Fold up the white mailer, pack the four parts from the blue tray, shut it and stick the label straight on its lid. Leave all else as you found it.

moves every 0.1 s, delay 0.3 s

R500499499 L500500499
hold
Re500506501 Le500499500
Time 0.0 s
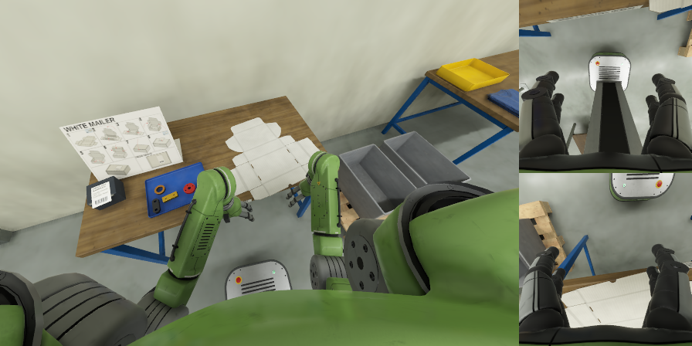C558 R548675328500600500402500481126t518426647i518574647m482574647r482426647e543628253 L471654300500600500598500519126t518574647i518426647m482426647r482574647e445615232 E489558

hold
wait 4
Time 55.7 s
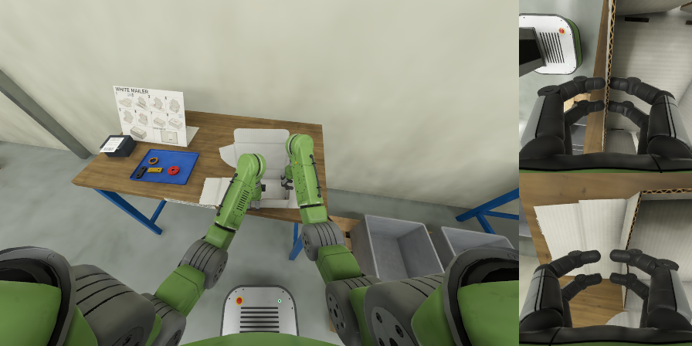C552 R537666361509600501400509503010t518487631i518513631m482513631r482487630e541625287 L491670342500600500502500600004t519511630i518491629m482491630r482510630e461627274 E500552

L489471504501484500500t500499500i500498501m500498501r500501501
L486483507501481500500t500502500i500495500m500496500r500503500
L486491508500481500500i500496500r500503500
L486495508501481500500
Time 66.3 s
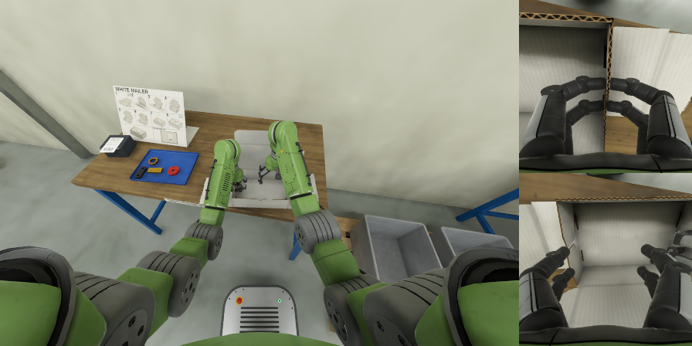C552 R519652361493600501400493504100t518442647i518558647m482558647r482442646e538613288 L469674362501600500400501503000t518509629i518495629m482493630r482507630e456633289 E500552

R556497497500500507500e526489498 Le500501500
R553504498499500506500
R547513497500500505500
R526529498500500503500 L499503498
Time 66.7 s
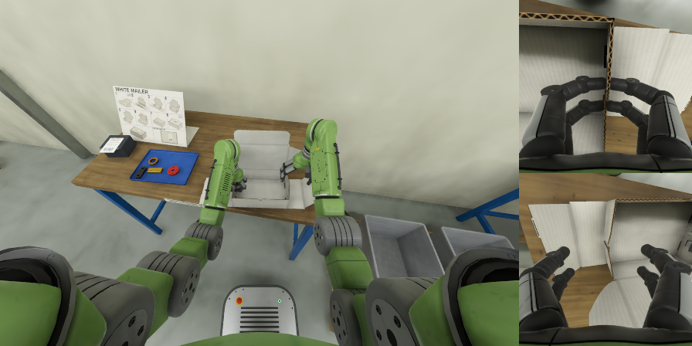C552 R542650360481598501402481504100t518442647i518558647m482558647r482442646e549612286 L469674362500600500400500503000t518509629i518495629m482493630r482507630e456633289 E500552

R503543499 L499505498
R483545500 L499507498
R473536501 L499509498
R475517501501500496500
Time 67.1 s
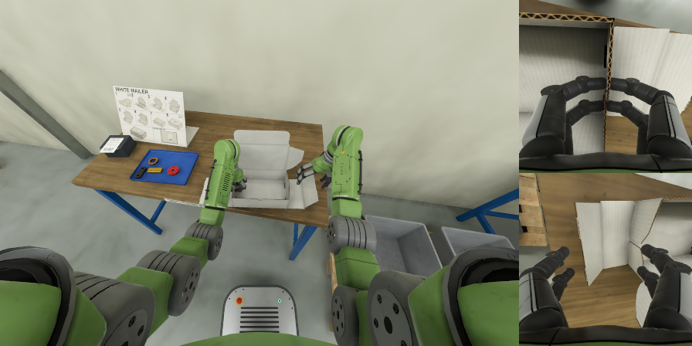C552 R554658360475597500403475504100t518442647i518558647m482558647r482442646e554613286 L468674363500600500400500503000t518509629i518495629m482493630r482507630e455633289 E500552

R483501501500500492500
R487492501500500489500i500503499 L499509498
R487490501500500488500i500503499
R483489501500500486500
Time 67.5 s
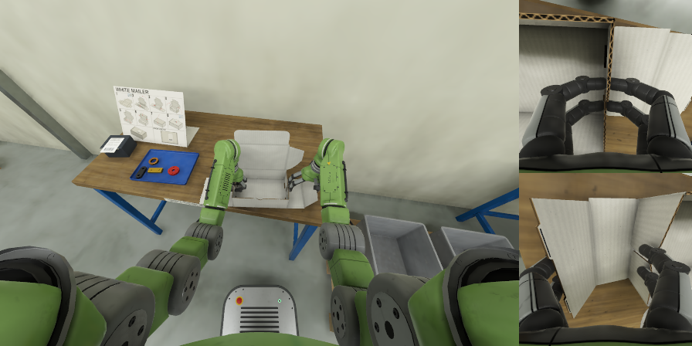C552 R546670361479598501402479503097t518442647i518555648m482558647r482442646e551621285 L469674363501600501400500503000t518509629i518495628m482493630r482507630e455633290 E500552

R479488501499500485500i500504499
R477488501499500489500m500500499
R479489501i500503499
R487493500
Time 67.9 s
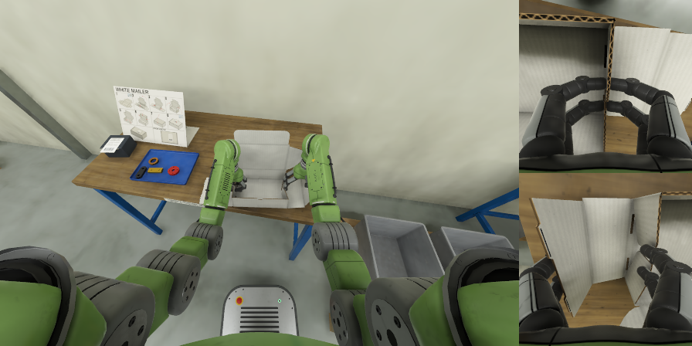C552 R540665361499600500400499504100t518442647i518558647m482558647r482442646e544618286 L469674364500600501400500503000t518509629i518495628m482493630r482507630e455633290 E500552

hold
Ri500499500
R499500500m500501500r500501501 L499509498
Rt501501500i500498501
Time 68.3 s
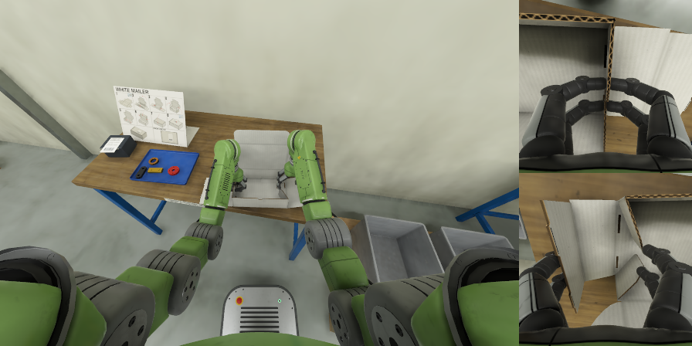C552 R535662361503600500400503503102t518441647i518560646m482557646r482441646e541617287 L469674363501600501400501503000t518509629i518495628m482493630r482507630e456633290 E500552

hold
R499500501
R499500502r500502500
hold
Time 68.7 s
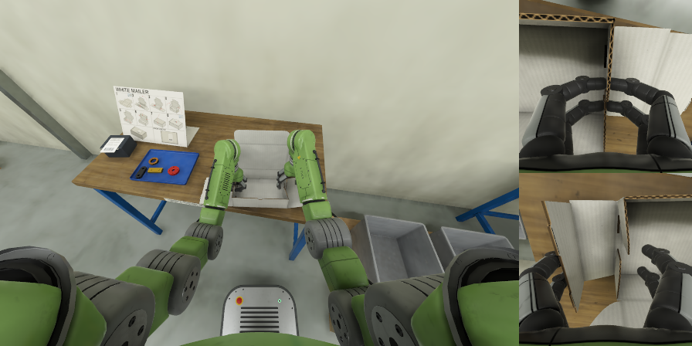C552 R535662361503600500400503503101t519441647i518559647m482558646r482441647e541616287 L469674364501600501400501503000t518509629i518495628m482493630r482507630e456633290 E500552

Rt499501500
hold
hold
R507497500500500506500t500501500i500499500m500497500r500502500
R515494499501500513500t500511501i500485501m500483501r500516501
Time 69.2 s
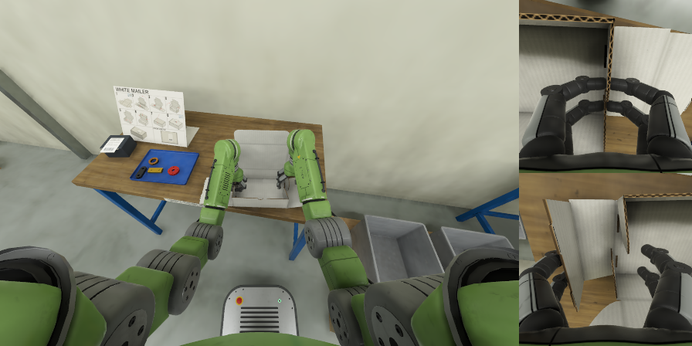C552 R535662361503600500400503504100t518442647i518558647m482558646r482442647e541616287 L469674364501600501400501503000t518509629i518495628m482493630r482507630e456633290 E500552

R523492500501500517500t500523500i500467499m500466499r500533499
R527494501501500517500t500532497i500453493m500454493r500547493
R530498503500500516500t500524497
R529504504500500515500t500520494i500474490m500474490r500528489
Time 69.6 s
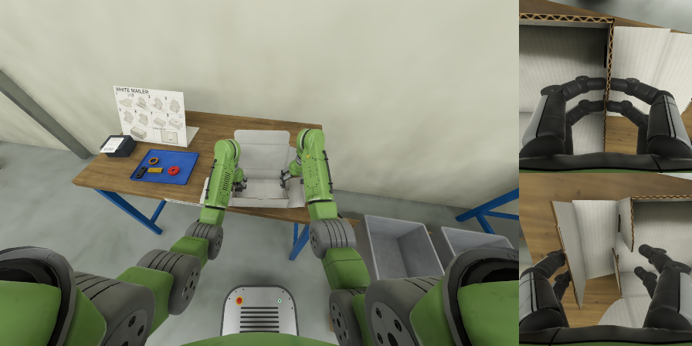C552 R538661361492600501400492504086t518448647i518550647m482549647r482449647e544617287 L469674364501600501400501503000t518509629i518495628m482493630r482507630e456633290 E500552

R523512504500500512500t500513494i500488491m500488491r500514490
R516519504501500509500t500489496i500519492m500521493r500478491
R507520503t500485491i500527492m500529492r500472489
R501512501t500482497i500534501m500535501r500466498
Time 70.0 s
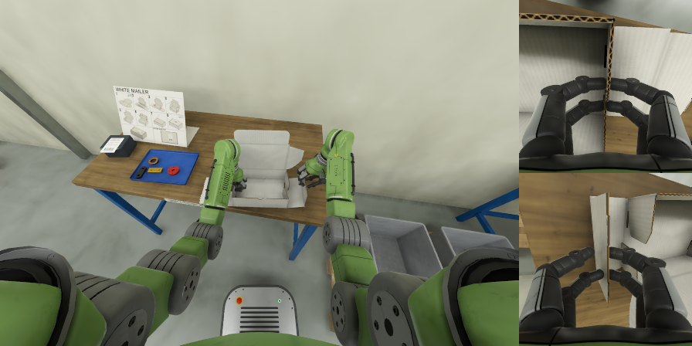C552 R549661362470595501405470504010t518481642i518507639m482507639r482491639e553617288 L469674364501600501400501503000t518509629i518495628m482493630r482507630e455633290 E500552

Rt500486506i500525513m500524513r500478513
Rt500488511i500514514m500512514r500489516
R499500500500500500500m500503509 L499500500500500500500
Rr500502504
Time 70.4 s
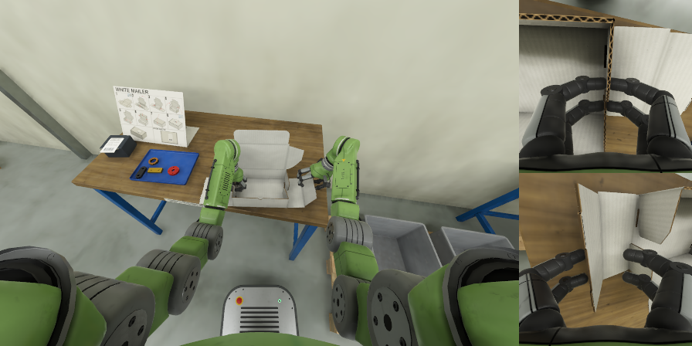C552 R552667363464593501407464503053t518466637i518535635m482537635r482462633e557620288 L469674364501600501400501503000t518509629i518495628m482493630r482507630e455633290 E500552

hold
hold
Rt500499500
R500500498
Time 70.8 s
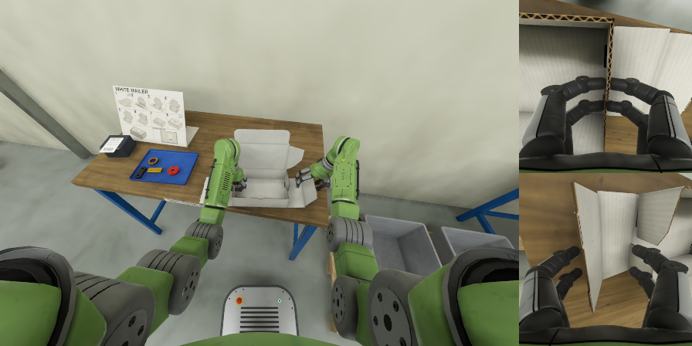C552 R552667363464593501407464503072t518457647i518545646m482544647r482455647e557620287 L469674363501600501400501502000t518509629i518495629m482493630r482507630e456633290 E500552

R500505499 L499505497
R499510499 L499509496499501501500
R494510499 L498509495
R488506500
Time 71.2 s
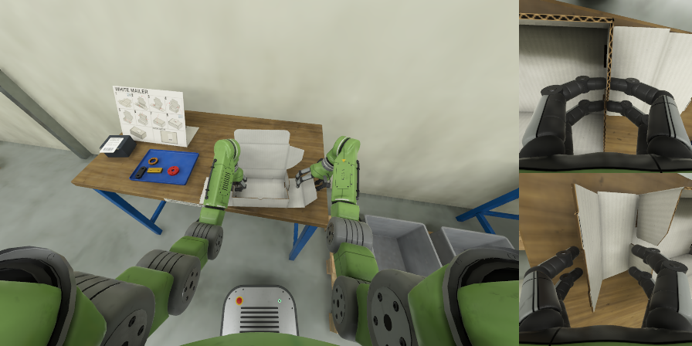C552 R552668363464593501407464503073t518456647i518545646m482544647r482455647e557620287 L469674363501600501400501502000t518509629i518495629m482493630r482507630e455633289 E500552

R485502500
R485498500500501498500
R484495500500501492500
R483494500499500485500
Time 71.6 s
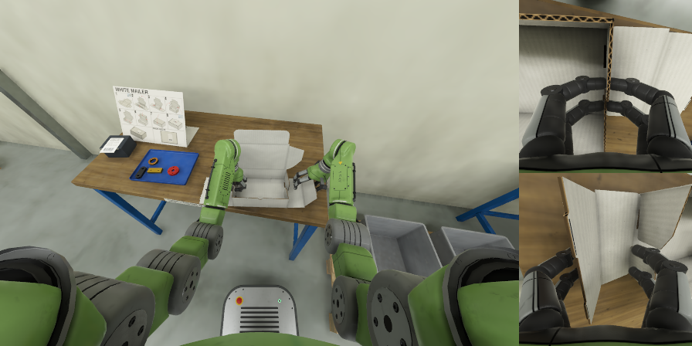C552 R549671363464593501407464503073t518456647i518545646m482544647r482455647e556621287 L468674363500600501400500503000t518509629i518495629m482493630r482507630e455633290 E500552

R483493500499500481500
R483492501499500480500 L498509496
R482492500499500481500
R480491500499500482500r500501500
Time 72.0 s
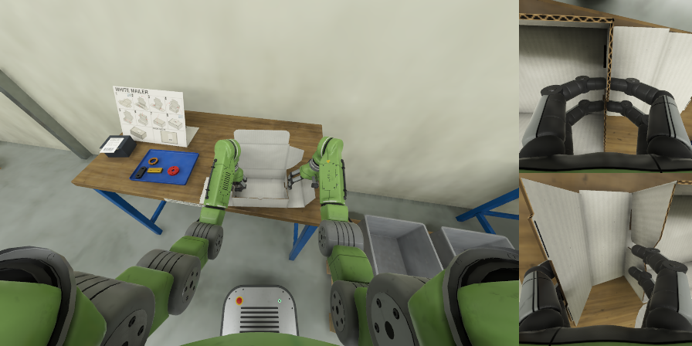C552 R543669363481598501402481504073t518455647i518545647m482544647r482455647e549621287 L469674364500600501400500503000t518509629i518494629m482493630r482507630e455633290 E500552

R478491501499500484500
R476490501500500486500t500502499m500501499
R477490501500500492500
R479490500500499499500r500503499
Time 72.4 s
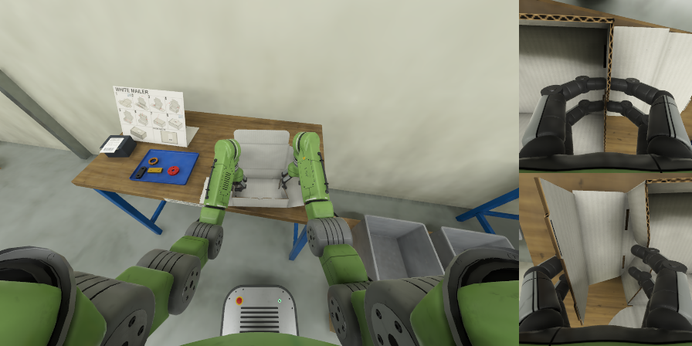C552 R536666364506600500400506504073t518454647i518544647m482544647r482454647e541618289 L469674364500600501400500503000t518509629i518495629m482493630r482507630e455633290 E500552

R482491498500500508500t500503500 L499507496
R485491496500500516500t501500500i500503500m500504500r500501499 L499504496
R485490494500500520500t500499500i500504500m500505500r500499500 L499502496
R485491493500500519500i500503500m500503500 L499500496
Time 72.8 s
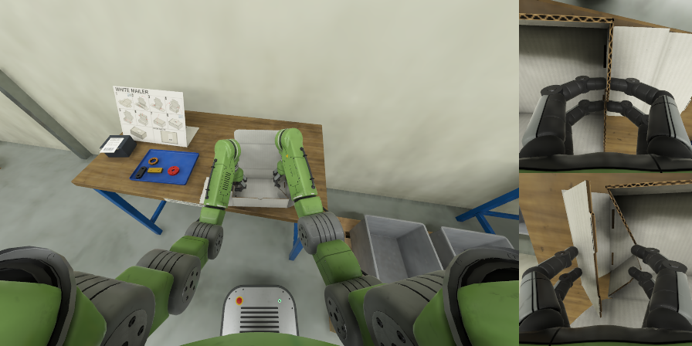C552 R529662364509600500401509504073t518455646i518544647m482544646r482454646e537615289 L469674364500600501400500503000t518509629i518495629m482493630r482507630e456633290 E500552

R489494494500500513500m500501501
Rt500500501r500502501 L499499497
Rr500504501
L500500499
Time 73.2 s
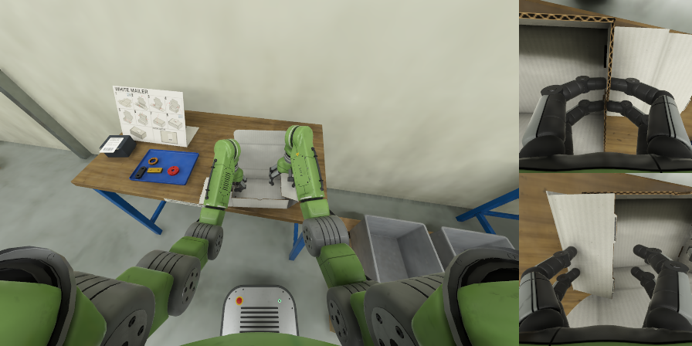C552 R523658361486599501401486504078t518453646i518547647m482548646r482450646e541617287 L468674362500600500400500503000t518509629i518495629m482493630r482507630e455633289 E500552

Rr500505501
hold
Rt500501500r500506501
hold
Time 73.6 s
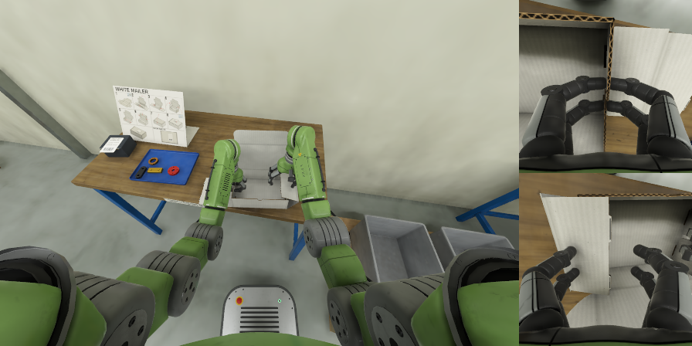C552 R523658361485599501401485504079t518452647i518547647m482548647r482450646e541617287 L469674362500600500400500503000t518509629i518495629m482493630r482507630e456633289 E500552

Rt500503500i500495500m500496500r500506500
Rt500507500i500489500m500490500r500511500
R498501499t500508499i500488499m500488499r500513499
R492499500500500500500t500505500i500494500m500493500r500511500
